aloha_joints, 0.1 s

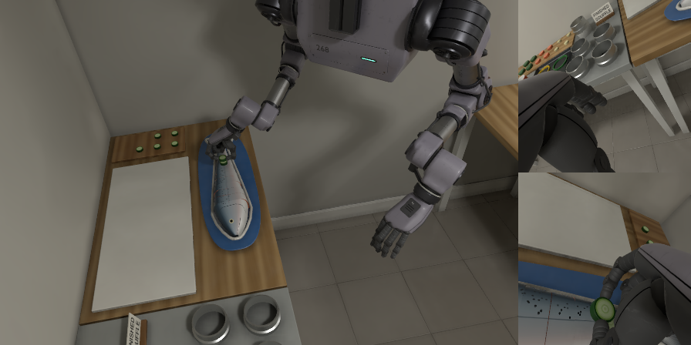R joints -48 13 118 -28 -62 94, 168 -401 88, 7 7 -100, 34 -94 -5, 13, tips 16 26 108, 22 63 110, 5 44 69, -11 40 61, -27 38 56. L joints -45 5 139 19 -60 -26, 219 235 149, 0 0 -100, -90 44 0, 96, tips 15 12 123, 26 -105 124, 5 -106 125, -16 -106 122, -40 -102 103. Torso joints 710. Base. Camera 933 401 1027, -56 -47 -68, -59 81 -8
[-0.793, 0.084, 2.434, 0.324, -1.045, -0.450, 1.00, 0.015, 0.012, 0.123, 0.026, -0.105, 0.124, 0.005, -0.106, 0.125, -0.016, -0.106, 0.122, -0.040, -0.102, 0.103, -0.844, 0.227, 2.063, -0.490, -1.077, 1.649, 0.13, 0.016, 0.026, 0.108, 0.022, 0.063, 0.110, 0.005, 0.044, 0.069, -0.011, 0.040, 0.061, -0.027, 0.038, 0.056, 0.710, 0.000, 0.000, 0.000]

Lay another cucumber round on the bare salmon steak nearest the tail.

[-0.793, 0.083, 2.434, 0.324, -1.045, -0.450, 1.00, 0.015, 0.012, 0.123, 0.026, -0.105, 0.124, 0.005, -0.106, 0.125, -0.016, -0.106, 0.122, -0.040, -0.102, 0.103, -0.810, 0.204, 1.964, -0.519, -1.011, 1.670, 0.10, 0.016, 0.028, 0.107, 0.022, 0.061, 0.109, 0.005, 0.044, 0.069, -0.011, 0.040, 0.061, -0.027, 0.038, 0.056, 0.710, 0.000, 0.000, 0.000]
